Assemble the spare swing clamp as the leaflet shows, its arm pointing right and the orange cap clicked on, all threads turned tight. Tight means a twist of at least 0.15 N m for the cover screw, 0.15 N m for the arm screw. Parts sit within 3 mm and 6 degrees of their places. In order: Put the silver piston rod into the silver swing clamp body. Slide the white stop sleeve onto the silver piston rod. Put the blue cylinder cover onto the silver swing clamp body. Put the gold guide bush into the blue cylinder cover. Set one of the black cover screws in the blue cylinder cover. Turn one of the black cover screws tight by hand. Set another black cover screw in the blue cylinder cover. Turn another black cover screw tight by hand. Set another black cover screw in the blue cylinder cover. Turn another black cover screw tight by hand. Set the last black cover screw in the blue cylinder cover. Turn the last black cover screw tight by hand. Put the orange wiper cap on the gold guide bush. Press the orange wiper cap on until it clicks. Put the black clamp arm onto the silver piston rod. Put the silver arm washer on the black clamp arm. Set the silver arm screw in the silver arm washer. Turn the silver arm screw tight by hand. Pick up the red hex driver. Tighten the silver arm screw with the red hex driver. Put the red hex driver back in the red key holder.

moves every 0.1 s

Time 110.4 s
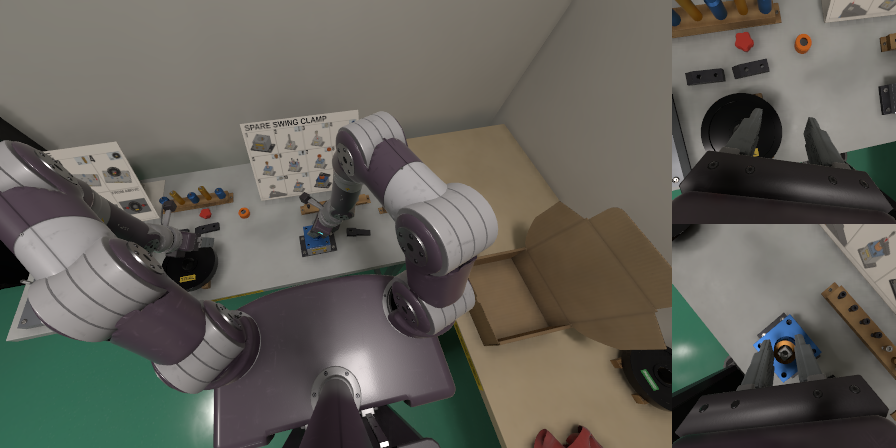C563 R484691346460590516535499594031e517572320 L398682332507593537598500483060e408561296

R502505499
R501505499
R501505499
R501504499
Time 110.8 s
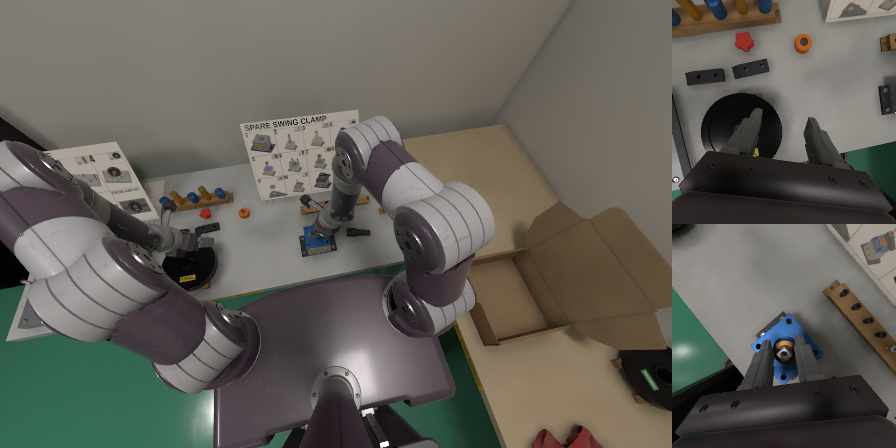C563 R484694346460590515535499594031e516575321 L398682332507593537598500483060e408561296

R501504499
R501504499
R502503499
R502502499
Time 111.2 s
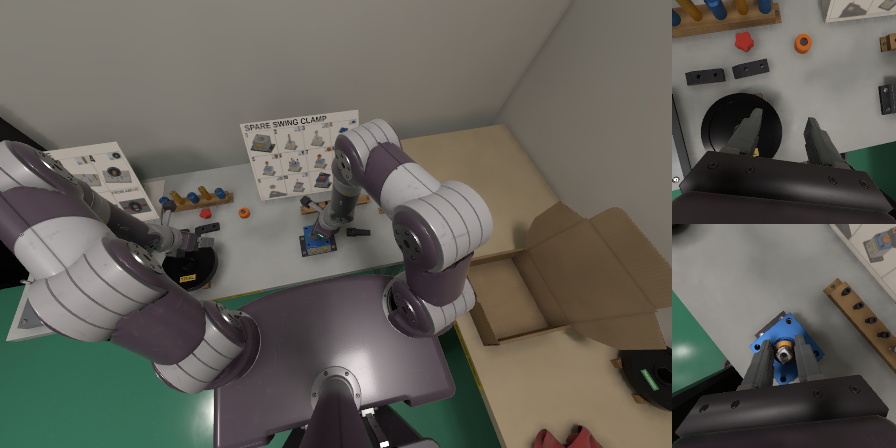C563 R484695346460590516535499594031e516576322 L398682332507593537598500483060e408561296

hold
hold
R501499500500500500500
hold
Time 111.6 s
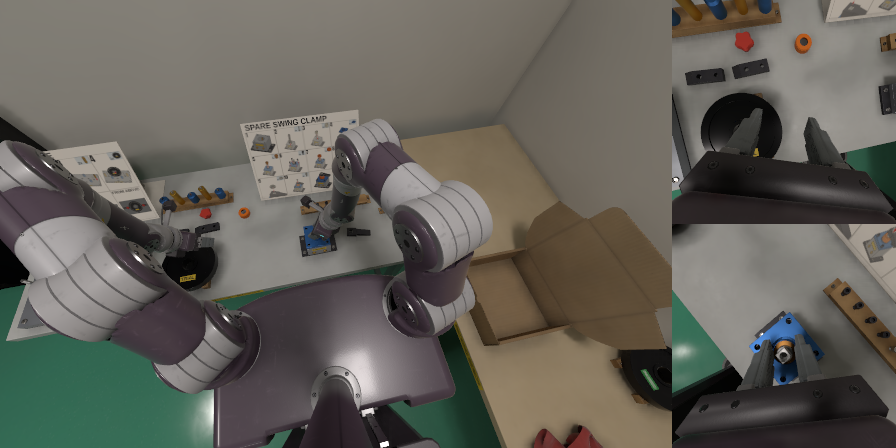C563 R484695346460590516535499594031e516576322 L398682332507593537598500483060e408561297

hold
hold
R501499499500500500515
hold
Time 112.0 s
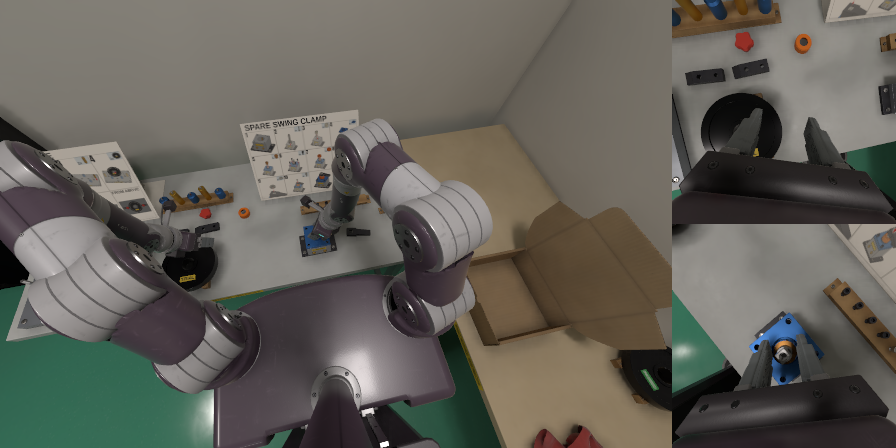C563 R484695346460590515535499594046e516576322 L398682332507593537598500483060e408561296

hold
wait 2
R501495499
R502489499501499500500
R501478501503494499500
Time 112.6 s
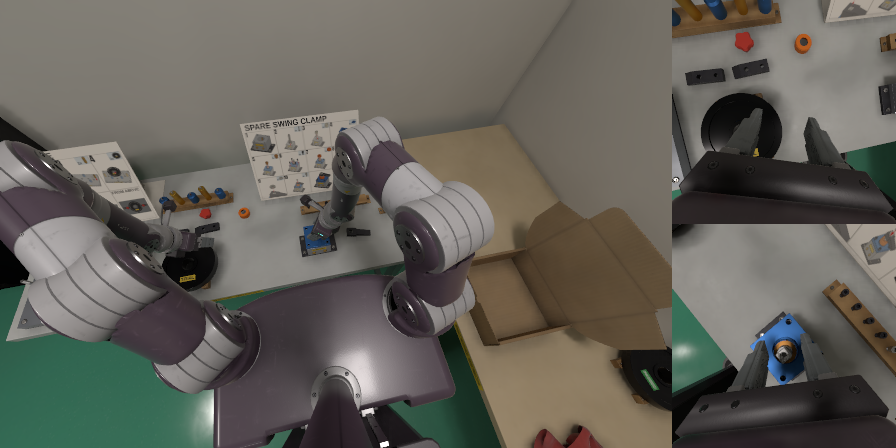C563 R484694346460590516535499594046e517574321 L398682332507593537598500483060e408561296

R500467504505486497481
R499467508509476493500
R498475512512466491500
R496485515513461490500
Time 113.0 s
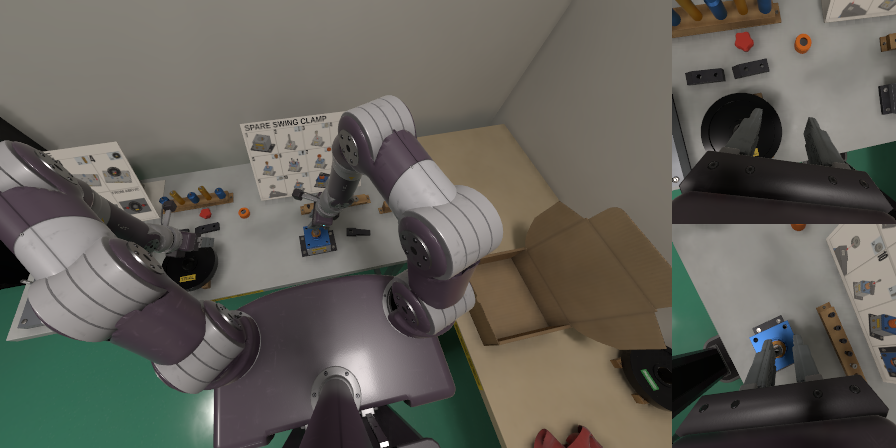C563 R484681349463592514502485599027e517563319 L398682332507593537598500483060e408561297

R496492515513460489500
R497497514513459490500
R497500514512459491500
R498503514512458491500
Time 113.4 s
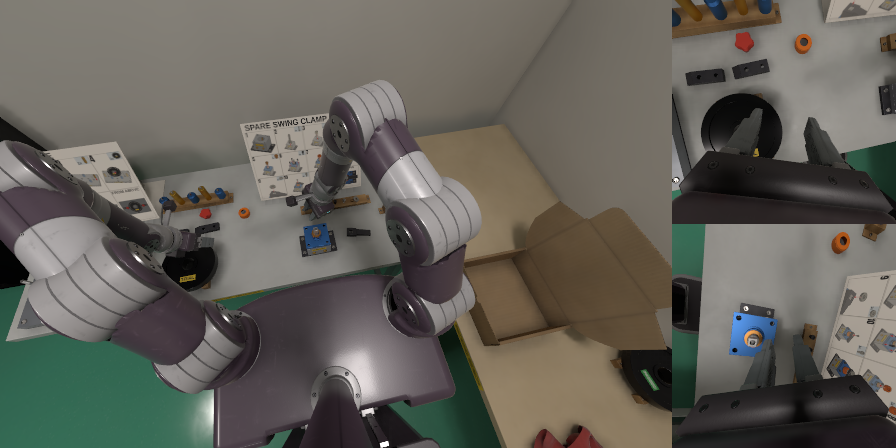C563 R482679356470595511444473578027e514562324 L398682332507593537598500483060e408561296

R498506514511458491500
R498508515510459491500
R497509515509458491500
R497509514508457492500
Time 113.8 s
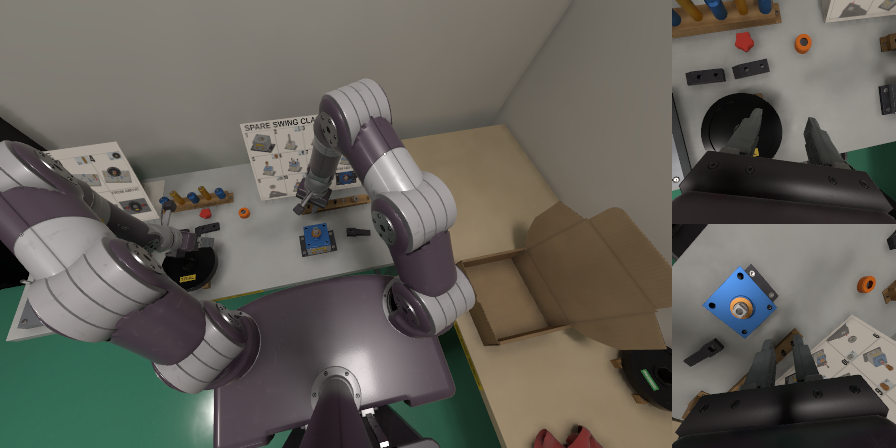C563 R481683362477597509407476527027e510565329 L398682332506593537598500483060e408561296

R498510514508458492500
R499510514507458492500
R498511514506457493500
R498511514505457493500
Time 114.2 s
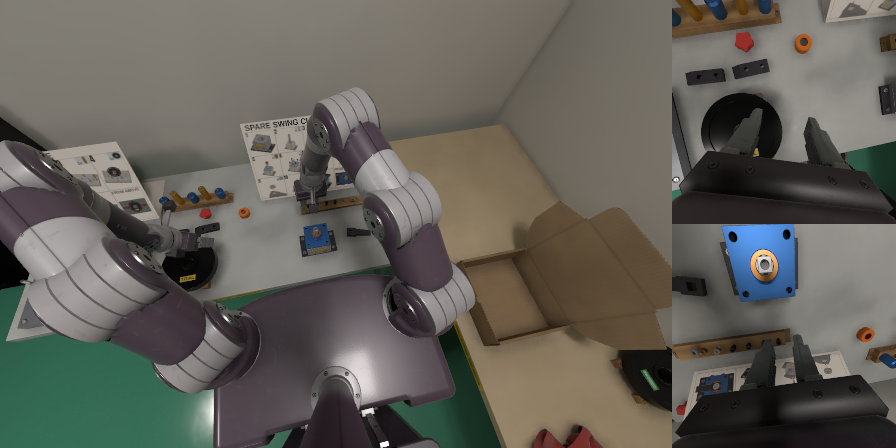C563 R479688368484599505407487465027e507572333 L398682332507593537598500483060e408561296

R498512515505457493500
R498512515504457494500
R498512514503457494500
R498513514503457494500
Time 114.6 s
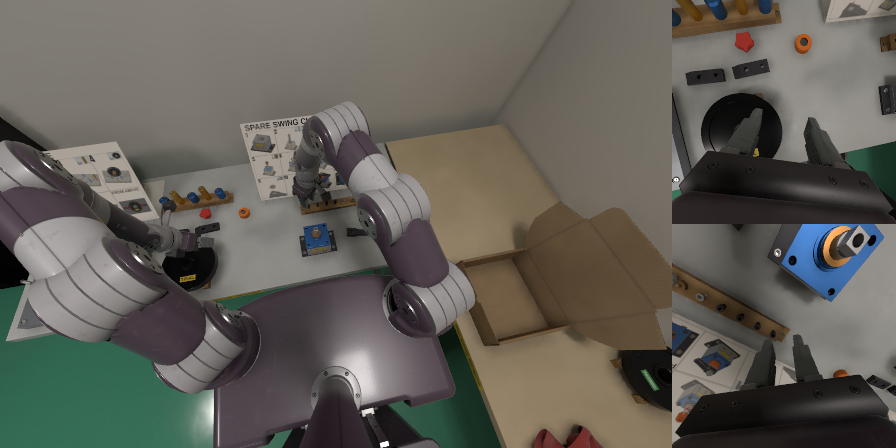C563 R478693375491600503446497416027e505581336 L398682332507593537598500483060e408561296

R498514514502458494500
R498516513501460495500
R498516512500464496500
R499515508500474497500
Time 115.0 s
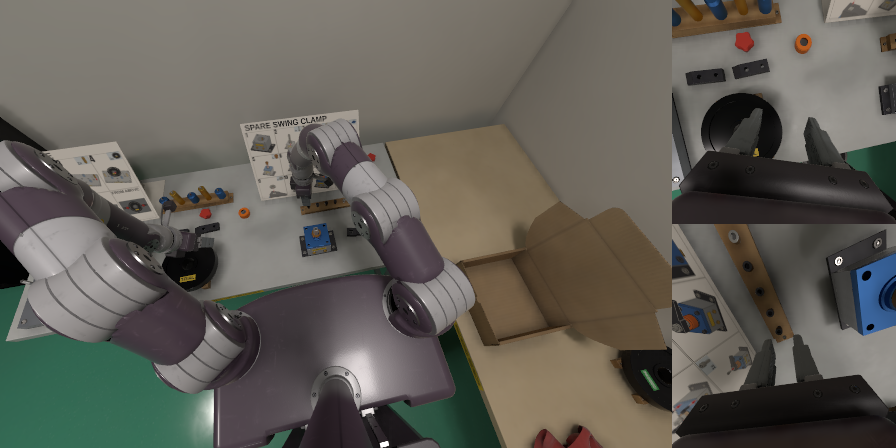C563 R477700381498600500502500400027e503592339 L398682332507593537598500483060e408561296

R500513505501485499500
R501508501501494500500
hold
hold
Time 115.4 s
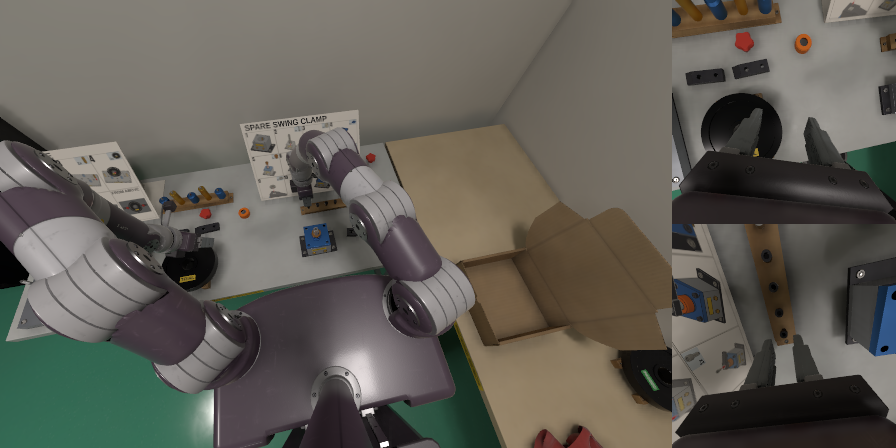C563 R477704382500600501516501401027e502596340 L398682332507593537598500483060e408561296

hold
R501500499
hold
R502502500
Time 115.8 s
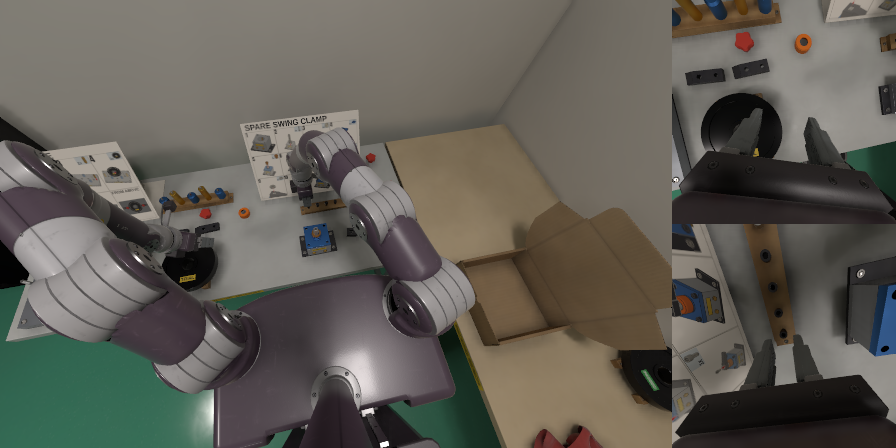C563 R477704382500600501516501401027e502597340 L398682332507593537598500483060e408561296

R502508500
R502514500
R502518500
R502518500
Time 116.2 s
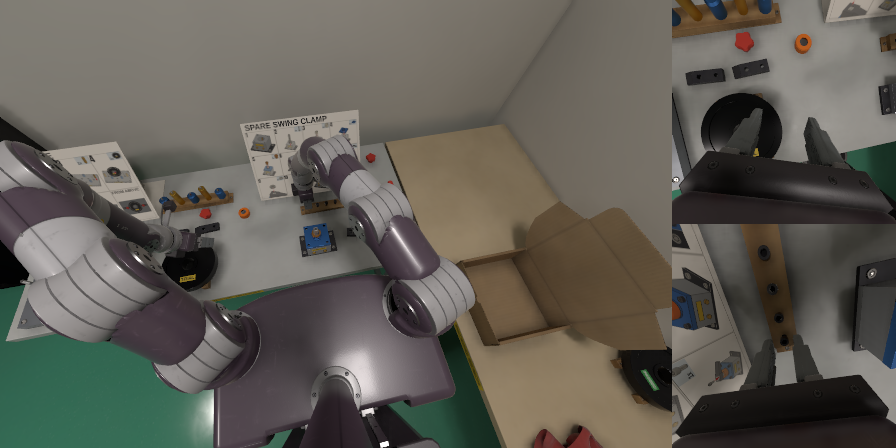C563 R477711382500600500516500401027e502602340 L398682332507593537598500483060e408561296

R502513499
R501506499
hold
hold
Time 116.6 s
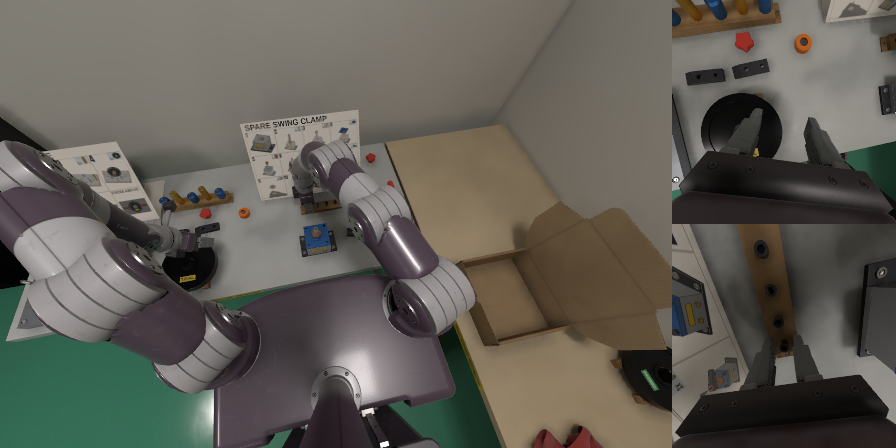C563 R477713382500600501516501401027e502605340 L398682332507593537598500483060e408561296

R502499499500500500473
hold
hold
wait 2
R501494499
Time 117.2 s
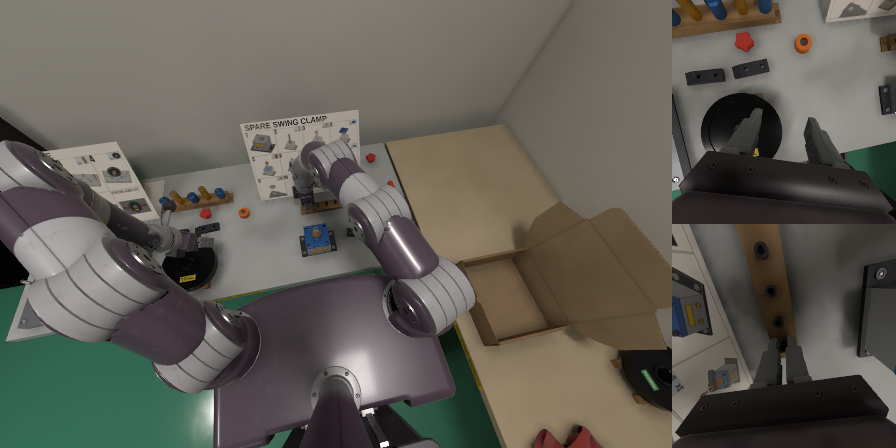C563 R478713382500600501516501401012e502605341 L398682332507593537598500483060e408561296

R501488499
R500484500
R501484499
R501488499
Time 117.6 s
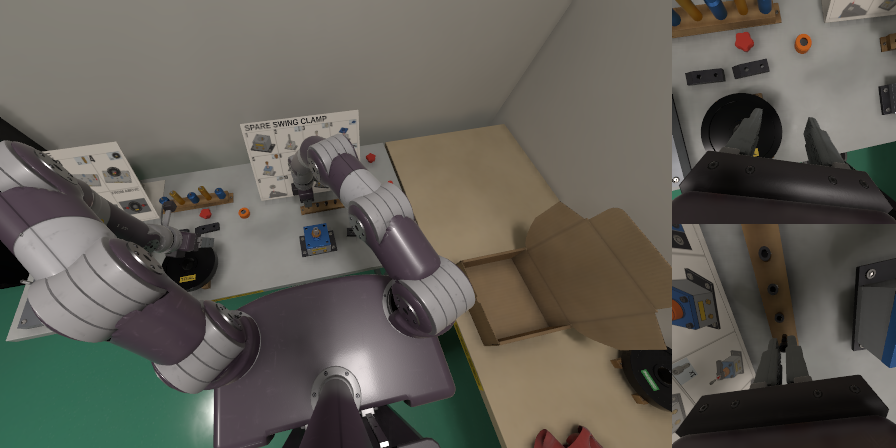C563 R477708382500600501516501401012e502600340 L398682332507593537598500483060e408561296

hold
hold
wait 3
R502499499
hold
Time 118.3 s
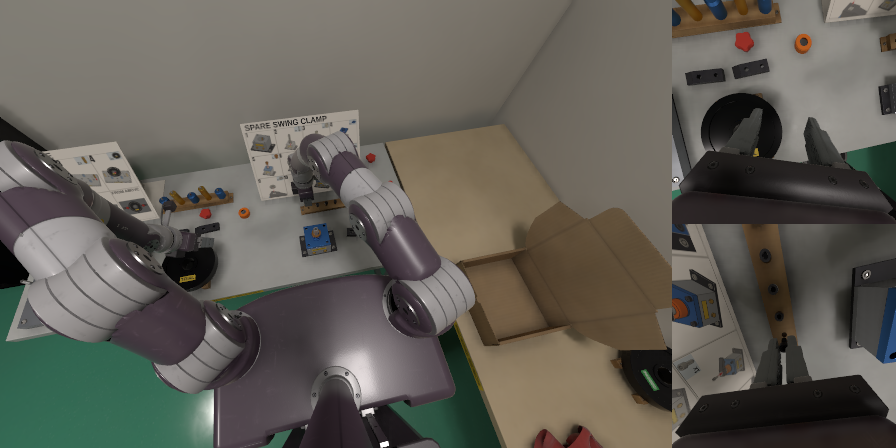C563 R477707382500600501516501401012e502599340 L398682332507593537598500483060e408561296

hold
hold
R502494498500499500500
R502488496500496500500
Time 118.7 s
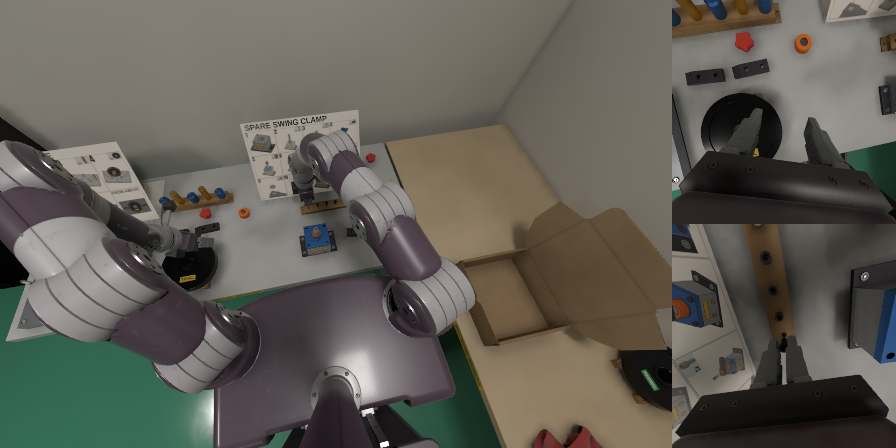C563 R478705382500600501517501401012e503598340 L398682332507593537598500483060e408561296

R501483491500487500500
R501480485500477500500
R502479479499468500500
R502481474499463500500
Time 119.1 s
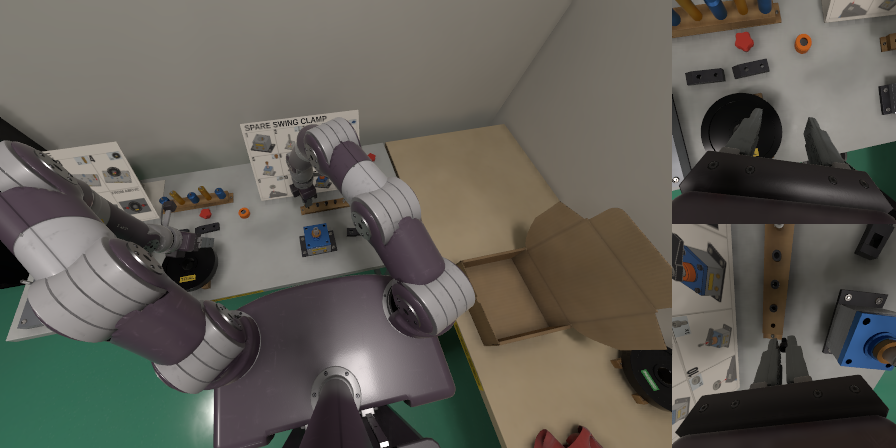C563 R478699377500600501545501410012e502589337 L398682332507593537598500483060e408561296

R501482472500459500500
R501484471500458500500
R501486472499459499500
R501487472499459499500
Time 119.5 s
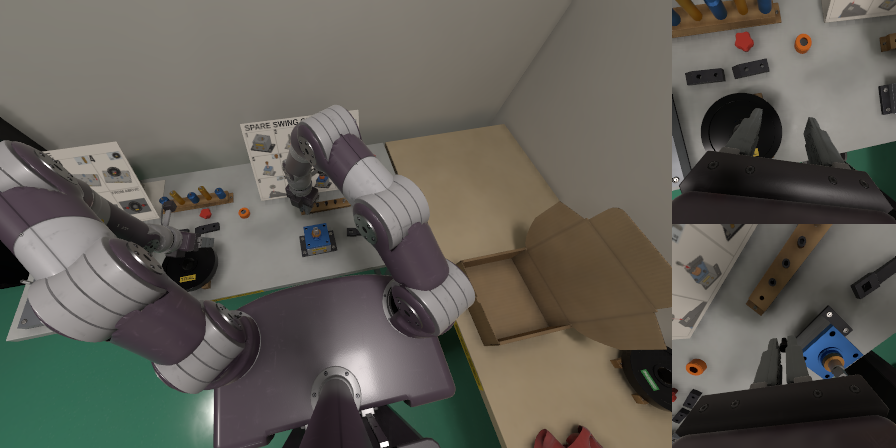C563 R477692364500600501591501458012e501578332 L398682332507593537598500483060e408561296

R502489473500459500500
R502491473500460500500
R502495475499463500500
R501499479499469500500
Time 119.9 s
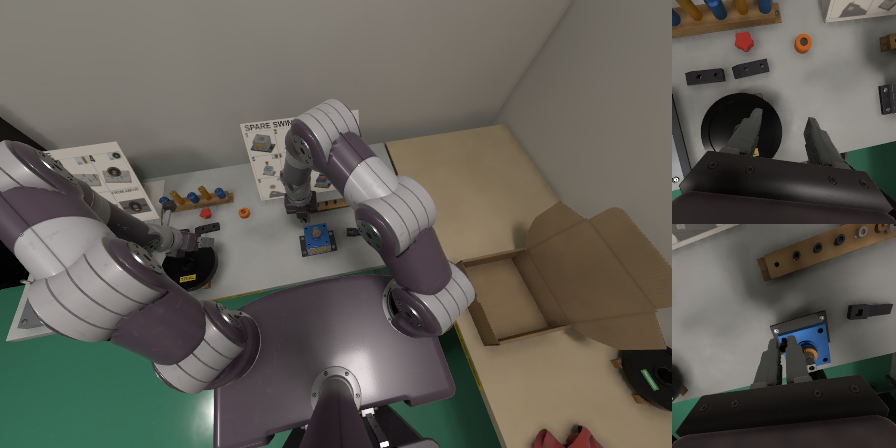C563 R477689354500600501599500512012e500571326 L398682332507593537598500483060e408561296

R501505486500480500500e494499499 Le501500500
R501508493500490500500
hold
R502502499
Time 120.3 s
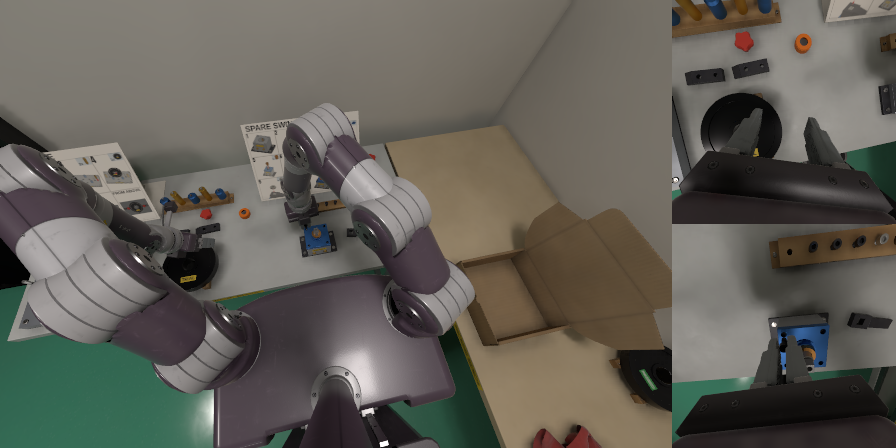C563 R477693351500600501597500526012e498573326 L398683332507593537598500483060e408563296

hold
hold
hold
R501501500
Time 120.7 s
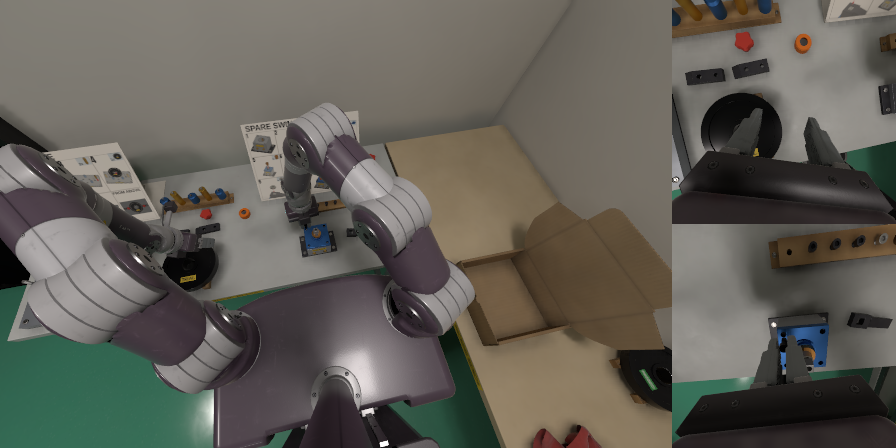C563 R477693351500600501597500526012e498573326 L398683332507593537598500483060e408562296

R501503500501500501500
R501504500
R501504500
R501505500
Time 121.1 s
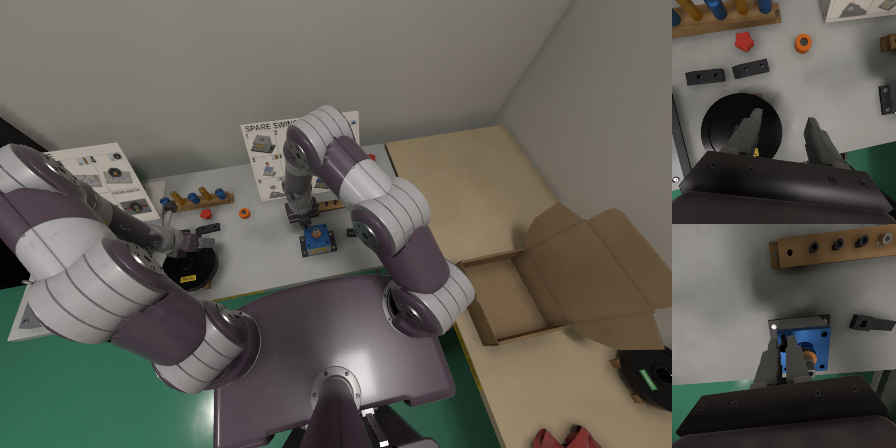C563 R477695351499600501597501526012e498574327 L398683332507593537598500483060e408562296

R501505499
R501505499
R501505499
R501504499
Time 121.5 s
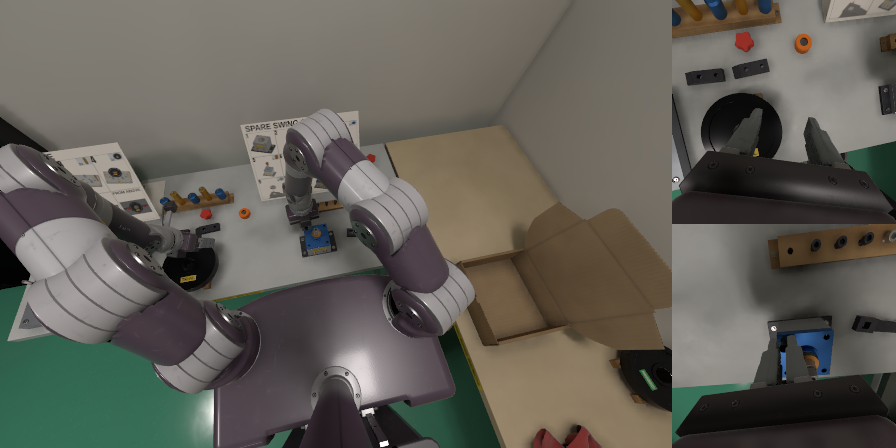C563 R477697351499600501597501526012e497576327 L398683332507593537598500483060e408562296

R501504499
R501505499
R501505500
R501504500
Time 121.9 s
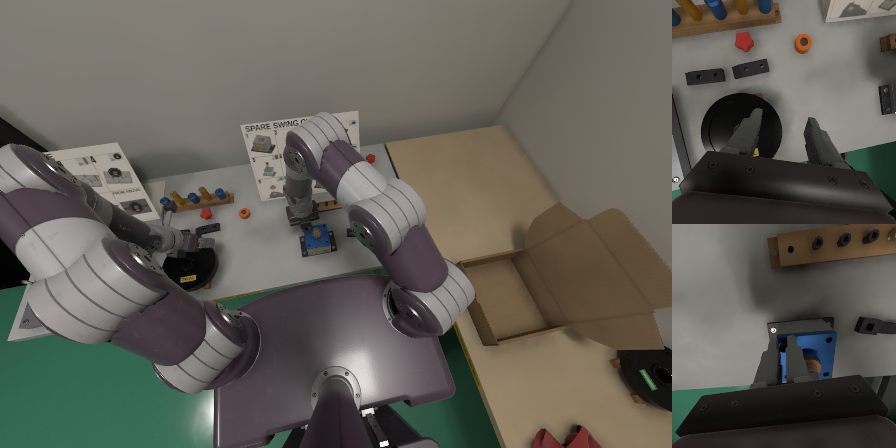C563 R477700351499600501597501526012e497578328 L398683332507593537598500483060e408562296

R501503499
R501502500
R501499500
hold
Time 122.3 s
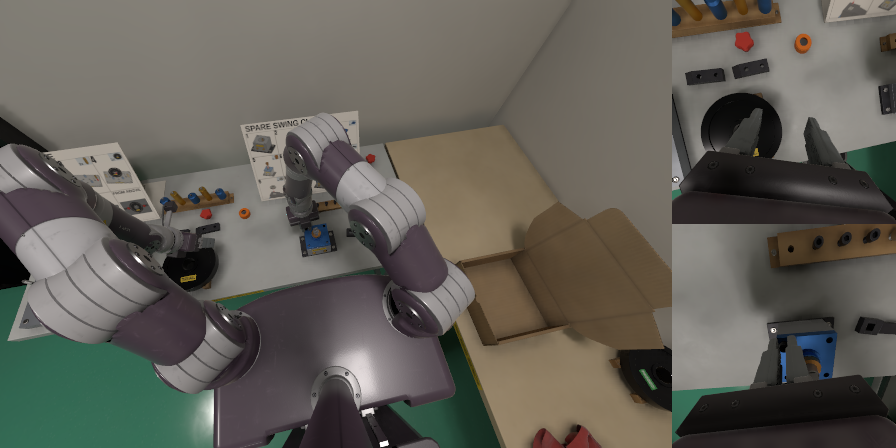C563 R477700352499600501597501526012e496579328 L398683332507593537598500483060e408562296

hold
hold
hold
hold
R501500500500518501500
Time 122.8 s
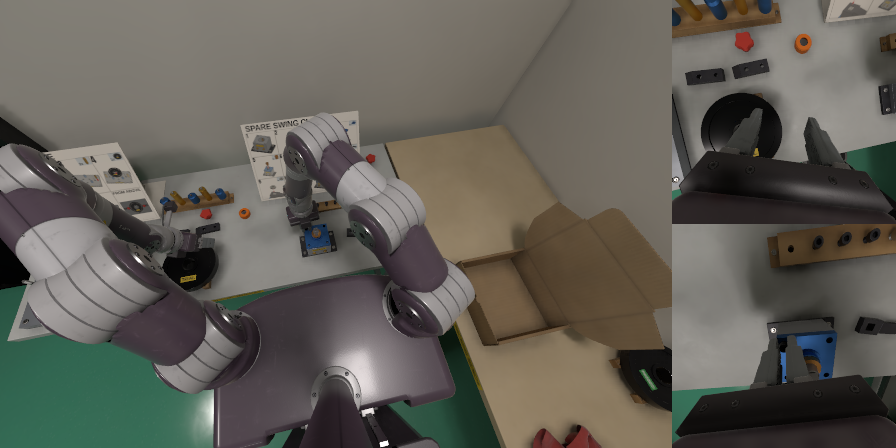C563 R477700352499600501597501523012e497579328 L398683332507593537598500483060e408562296

R501500500500537501500
R501500500500550501500
R501500499500557500500
R501500499500560501500
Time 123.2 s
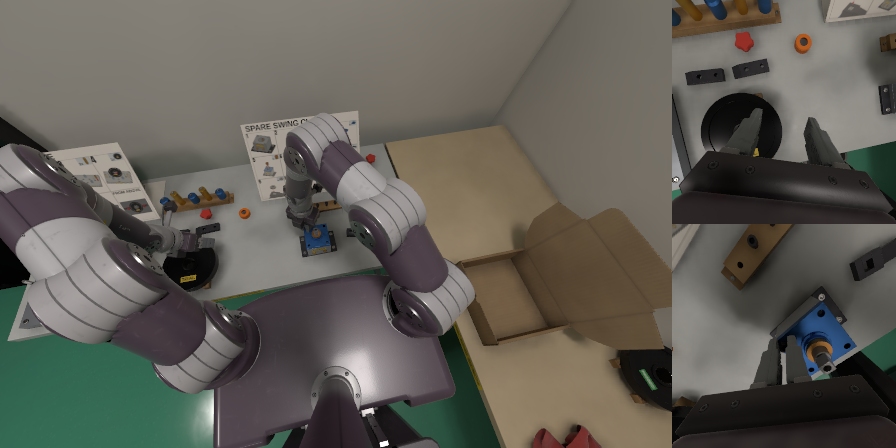C563 R477700352499600502587502451012e496579328 L398683332507593537598500483060e408562296

R501500499500561501500
R501500499499561501500
R501500499499561501500
R501500499499561501500
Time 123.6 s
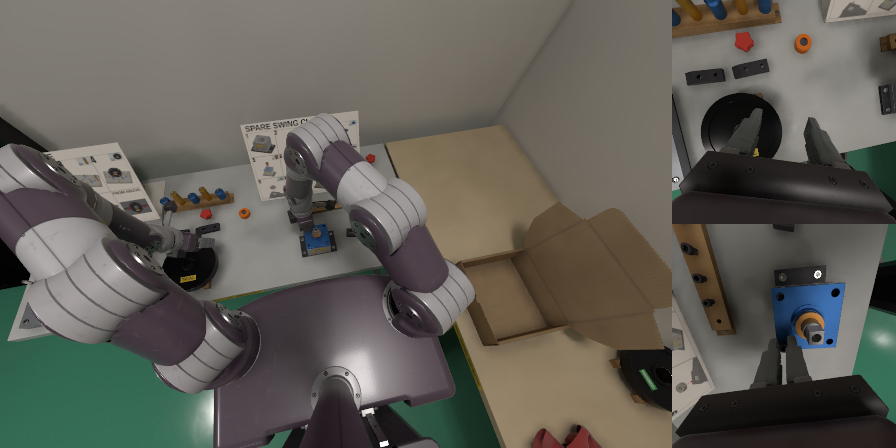C563 R477700351499600502517502401012e497579328 L398683332507593537598500483060e408562296

R501500500500559501500
R501500500500545501500
R500500500500530501500
R500500500500522501500
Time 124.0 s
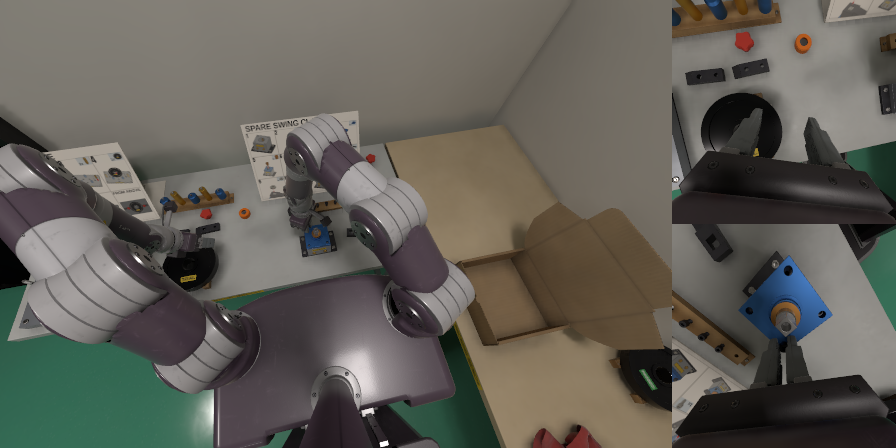C563 R478700351499600502462501407012e497579328 L398683332507593537598500483060e408562296

R501499500500499500500
hold
hold
hold
hold
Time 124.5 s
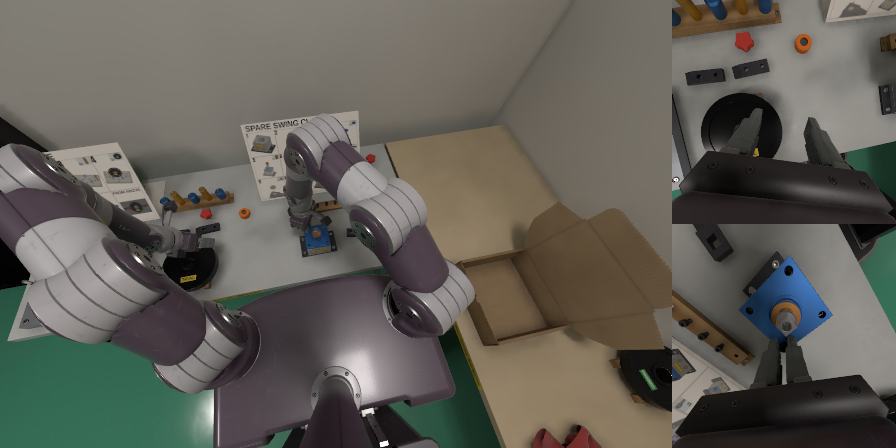C563 R478700351499600501463501407012e497579328 L398683332507593537598500483060e408562296

R501499500500516501500
R501499500500533501500
R501499500500545501500
R501499500500551501500
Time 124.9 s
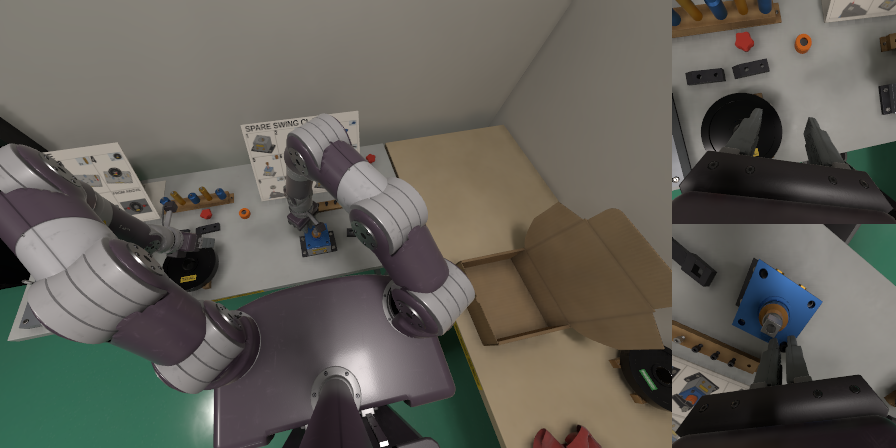C563 R478700351499600502430501429012e497579328 L398683332507593537598500483060e408562296

R501499500500554501500
R501499500500555501500
R501499500500555501500
R501500500500555501500
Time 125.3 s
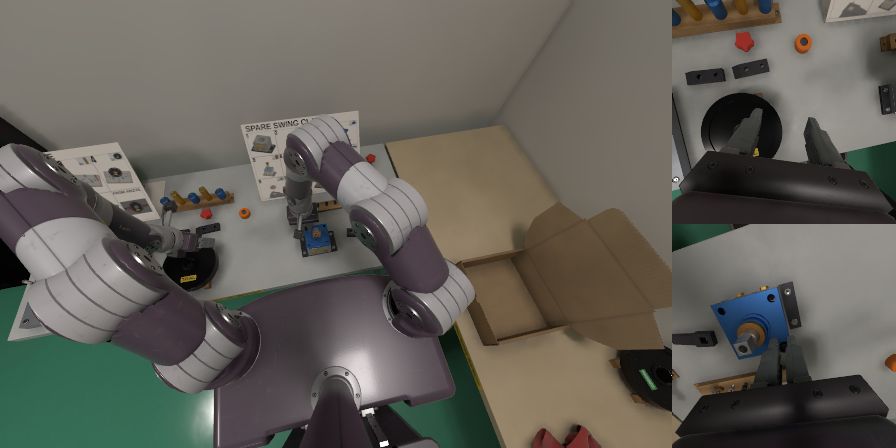C563 R478700351500600502400500499012e497579328 L398683332507593537598500483060e409562296

R501500500500555501500
R501500500500555502500
R501500500500555502500
R502500500500554501500
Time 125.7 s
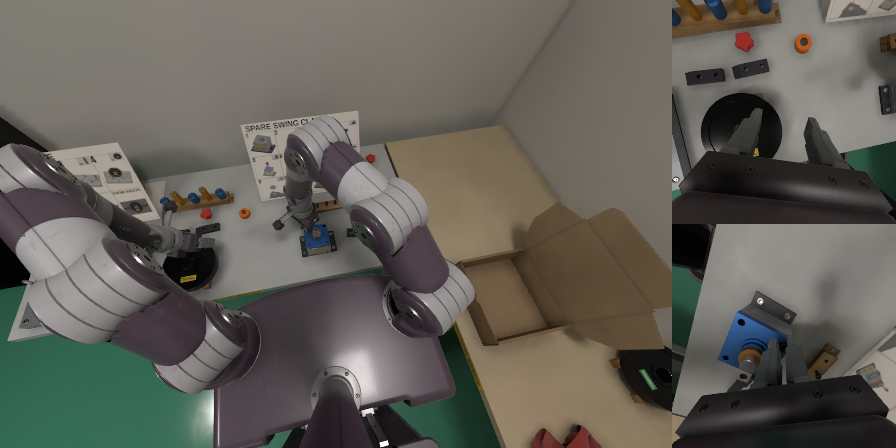C563 R477700351499600501430498571012e497579328 L398683332507593537598500483060e408562296

R502500500500555501500
R502500500500555501500
R502500500500555501500
R502500500500553500500
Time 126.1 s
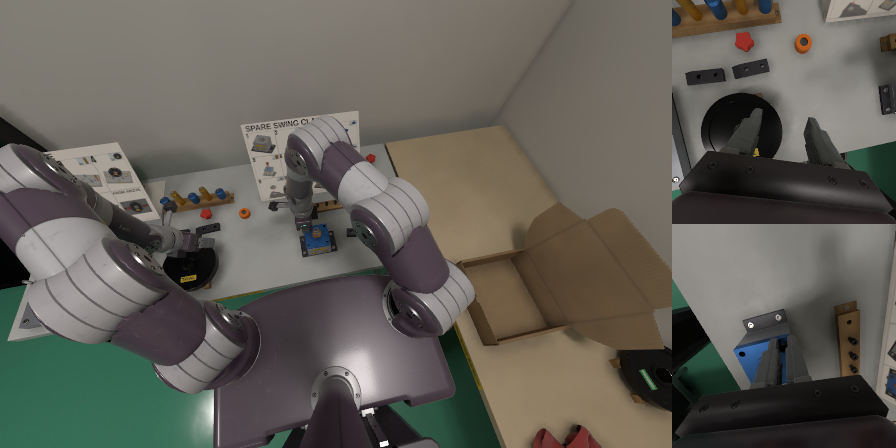C563 R477700351499600501501499600012e497579328 L398683332507593537598500483060e409562296

R502500500500549500500
R502500500500538500510
R502500500500506500507
R502500499500474500500
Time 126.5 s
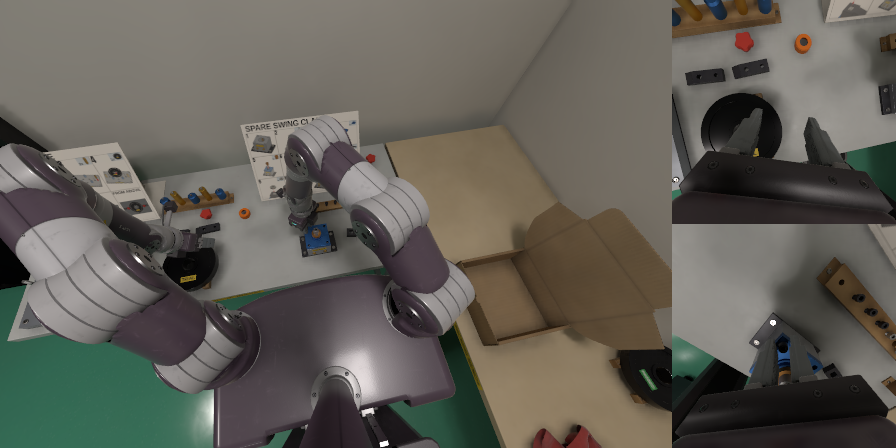C563 R477700352499600501546499589019e497580328 L398683332507593537598500483060e408562296

R501499498501452500500
R501499498501443499500
R501499498500439499500
R501499499500438499500
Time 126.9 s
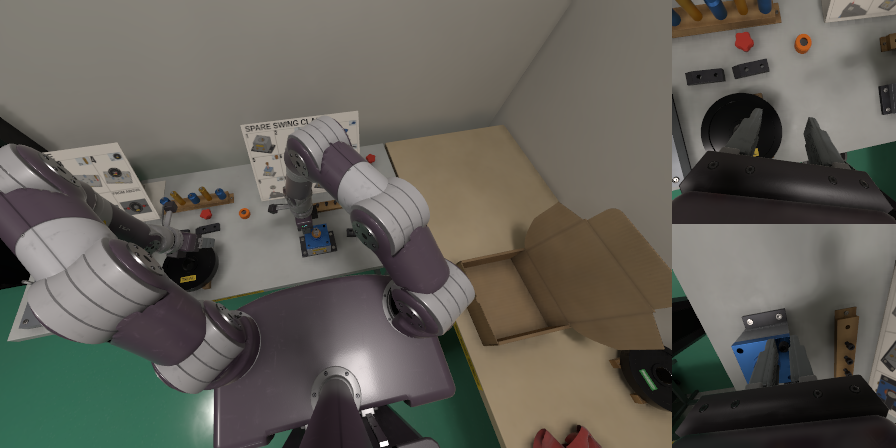C563 R477700351499600502471498596019e497579327 L398683332507593537598500483060e408562296

R501499500500438499500
R502499499500440499500
R502499499500440500500
R501499499500439500500
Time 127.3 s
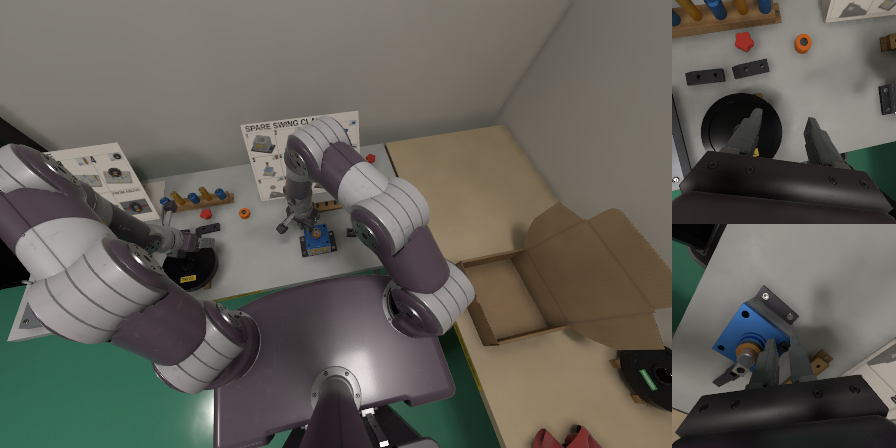C563 R477700351499600501408499539019e497579327 L398683332507593537598500483060e408562296

R501499499501438499500
R501499499501439499500
R501499499500438499500
R501499500500439499500
